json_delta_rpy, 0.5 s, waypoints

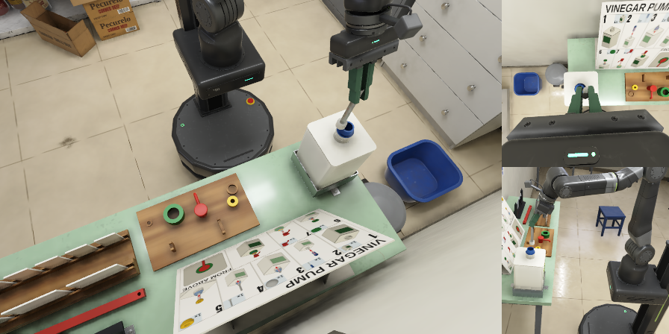R 594 86 1117, 41 2 -91, 5 -100 0, 10. Camera 829 -269 1546, -38 21 -90, 42 91 4

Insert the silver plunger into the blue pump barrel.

{"arm": {"position": {"x": 4.6, "y": 24.3, "z": 0.0}, "rotation": {"roll": 0.2, "pitch": 0.0, "yaw": 0.2}, "grip": 0.00}}
